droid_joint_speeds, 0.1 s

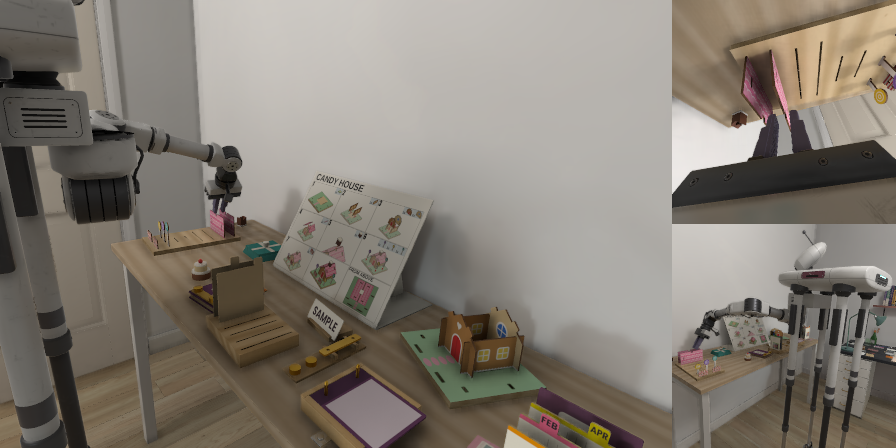R joints -91 105 107 89 107 76 -98, 594 545 932, -5 52 -85, -99 -10 0, 17. Torso joints 650. Base. Camera 239 -830 1301, 50 82 -29, 86 -51 4

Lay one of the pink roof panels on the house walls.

[0.00, -0.01, 0.00, -0.01, 0.00, 0.00, 0.00, 0.85, 0.000, 0.000, 0.000, 0.00]
